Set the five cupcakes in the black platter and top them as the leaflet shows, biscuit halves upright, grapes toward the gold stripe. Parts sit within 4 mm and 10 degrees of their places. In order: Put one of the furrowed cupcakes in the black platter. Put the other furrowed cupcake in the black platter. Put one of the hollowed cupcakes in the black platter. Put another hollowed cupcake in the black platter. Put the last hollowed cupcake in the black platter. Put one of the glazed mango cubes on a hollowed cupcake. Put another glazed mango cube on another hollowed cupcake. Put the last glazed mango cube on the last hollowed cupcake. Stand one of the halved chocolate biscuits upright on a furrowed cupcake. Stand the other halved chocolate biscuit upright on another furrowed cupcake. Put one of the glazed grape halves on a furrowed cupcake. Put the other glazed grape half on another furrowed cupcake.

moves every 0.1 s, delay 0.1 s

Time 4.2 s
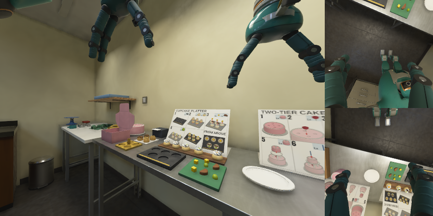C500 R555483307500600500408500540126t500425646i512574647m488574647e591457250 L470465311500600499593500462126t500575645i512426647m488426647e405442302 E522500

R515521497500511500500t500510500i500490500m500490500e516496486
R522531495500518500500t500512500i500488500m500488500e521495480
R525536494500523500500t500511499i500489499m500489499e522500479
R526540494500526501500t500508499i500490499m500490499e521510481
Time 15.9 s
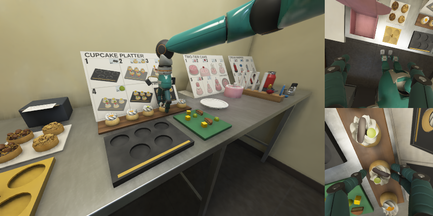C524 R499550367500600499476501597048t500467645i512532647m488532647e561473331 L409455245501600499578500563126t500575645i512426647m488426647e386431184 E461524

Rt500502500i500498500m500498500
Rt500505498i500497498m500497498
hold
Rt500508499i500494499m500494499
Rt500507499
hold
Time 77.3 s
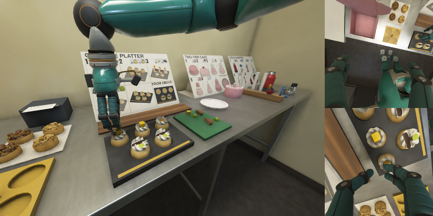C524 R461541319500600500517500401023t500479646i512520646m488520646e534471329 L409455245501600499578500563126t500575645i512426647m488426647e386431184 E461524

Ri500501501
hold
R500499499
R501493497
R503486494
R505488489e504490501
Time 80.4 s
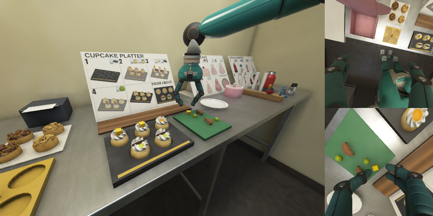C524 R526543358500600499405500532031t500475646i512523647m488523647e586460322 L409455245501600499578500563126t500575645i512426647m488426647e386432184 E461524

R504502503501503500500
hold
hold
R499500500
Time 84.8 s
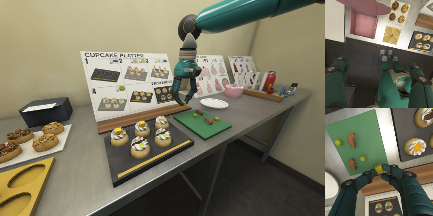C524 R515536350500600500409500458008t500488646i512514647m488511646e583459324 L409455245501600499578500563126t500575645i512426647m488426647e386431184 E461524

R480494484500462500500
R480497483500462500500
R480498483500462500500
R480499482500462500500
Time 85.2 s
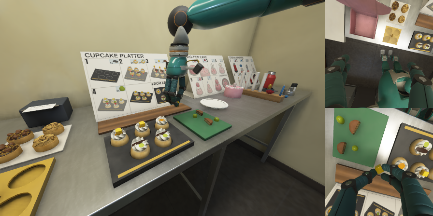C524 R507534342500600501447501415008t500488646i512514647m488511646e577461326 L409455245501600499578500563126t500575645i512426647m488426647e386432184 E461524

R479501482500462500500
R478504482500462500500e481503506
R478507482500464500500
R480509483500469500500
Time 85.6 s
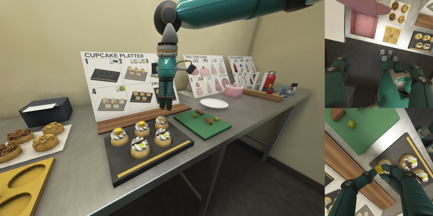C524 R496536334500600501506501400008t500488646i512514647m488511646e570462329 L409455245501600499578500563126t500575645i512426647m488426647e386431184 E461524

R488506490500481500500
hold
hold
hold
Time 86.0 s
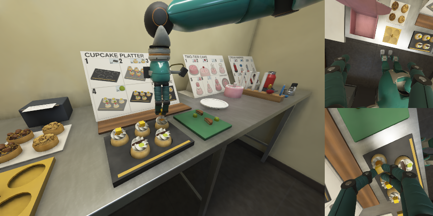C524 R494537332500600501517501401008t500488646i512514647m488511646e567464330 L409454245501600499578500563126t500575645i512426647m488426647e386431184 E461524

hold
R501506500499500500500
R501511500
R501512500
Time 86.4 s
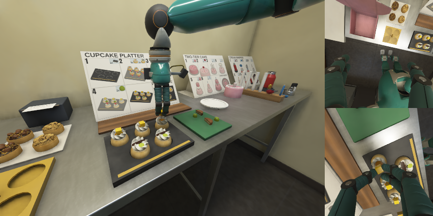C524 R494539332500600500517500401008t500488646i512514647m488511646e567465330 L409455245501600499578500563126t500575645i512426647m488426647e386431184 E461524

R500509500
R500505500
hold
hold
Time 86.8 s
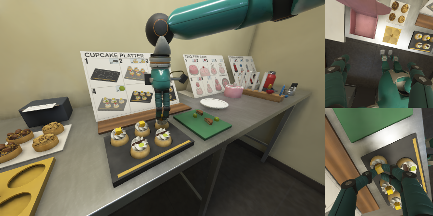C524 R494542332500600500517500401008t500488646i512514647m488511646e566466330 L409455245501600499578500563126t500575645i512426647m488426647e386431184 E461524

Rt500502499i500495498
Rt500501500i500498500
Rt500499500i500501500m500501500
Rt500498500i500502500m500503500
Rt500497500i500503500m500504500
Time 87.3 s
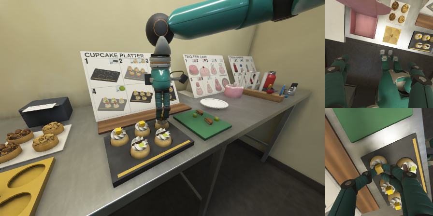C524 R494542332500600500517500401011t500486646i512516648m488512646e567466330 L409455245501600499578500563126t500575645i512426647m488426647e386431184 E461524

Rt500496500i500504500m500505500
Rt500493499i500505499m500505500
Ri500503499m500504501
Rt500497500m500503501
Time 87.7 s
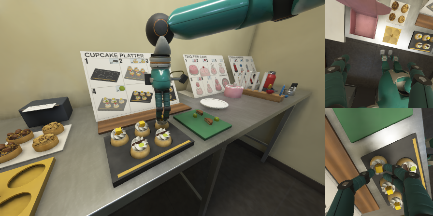C524 R494542332500600500517500401022t500480645i512520647m488518646e567466330 L409455245501600499578500563126t500575645i512426647m488426647e386431184 E461524

hold
hold
Rm500501500
R500499500
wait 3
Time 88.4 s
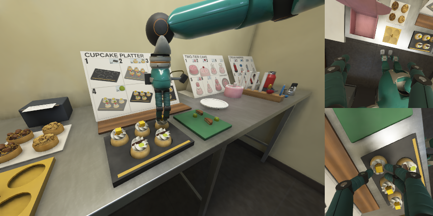C524 R494541332500600500517500401024t500479646i512520647m488520647e567466330 L409455245501600499578500563126t500575645i512426647m488426647e386431184 E461524

R499500500500508500500
R499500500500516500500
R500502500500516500500
R500503500500513501500
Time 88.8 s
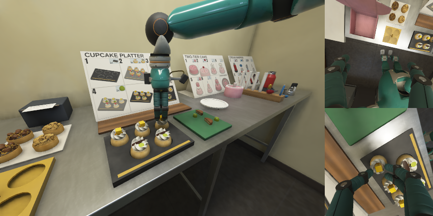C524 R494542332500600500497500400024t500479646i512520647m488520647e566467330 L409455245501600499578500563126t500575645i512426647m488426647e386431184 E461524

R500502500500507501500
R500500501500502500500
hold
hold
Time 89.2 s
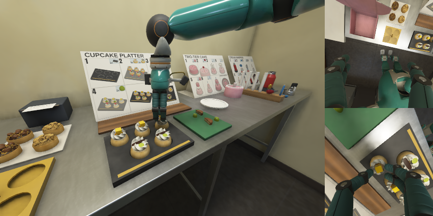C524 R494542333500600500493500400024t500479646i512520647m488520647e567467330 L409455245501600499578500563126t500575645i512426647m488426647e386431184 E461524

Rt500505500i500495500m500496500
Rm500495500
Rt500506500i500495500m500495500
Rt500502500i500498500m500498500
Rt500504499i500497499m500497499
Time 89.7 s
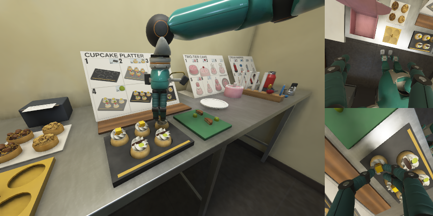C524 R494542333500600500493500400014t500485646i512515647m488515647e567467330 L409455245501600499578500563126t500575645i512426647m488426647e386431184 E461524

Rt500502500i500497500m500497500
Rt500504499i500497499m500498499
hold
Rt500504499i500496499m500498500
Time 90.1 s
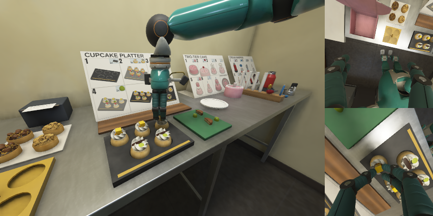C524 R494542333500600500494500400010t500486646i512514647m488513646e567467330 L409455245501600499578500563126t500575645i512426647m488426647e386431184 E461524

Rm500499500
hold
Rt500502499
Ri500497499
Rt500501499m500501500
R500500499500497500500i500498499
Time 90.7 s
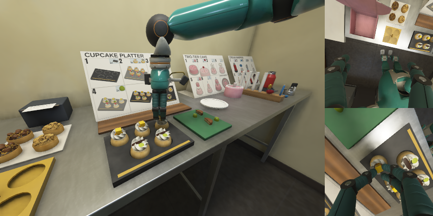C524 R494542333500600500494500400009t500487645i512515647m488512646e567467330 L409455245501600499578500563126t500575645i512426647m488426647e386431184 E461524

R500500499500493500500i500497499
R500500499500491500500t500503499i500496499m500499500
R500500499500491500500
R500500499500491500500
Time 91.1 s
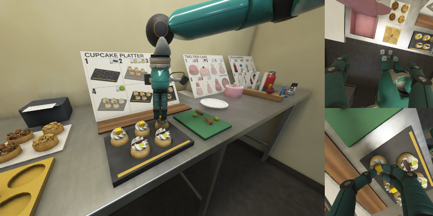C524 R494542332500600500504500400009t500487645i512514647m488512646e567467330 L409455245501600499578500563126t500575645i512426647m488426647e386431184 E461524

R500500500500492500500
R500500500500495500500
hold
hold
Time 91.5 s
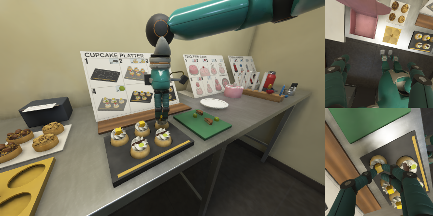C524 R494542332500600500513500401009t500487645i512514647m488511646e567467330 L409455245501600499578500563126t500575645i512426647m488426647e386431184 E461524

Rt500502500i500497499
Rt500501500i500499500
Rt500499500i500501500m500501500
Rt500498500i500502500m500503500
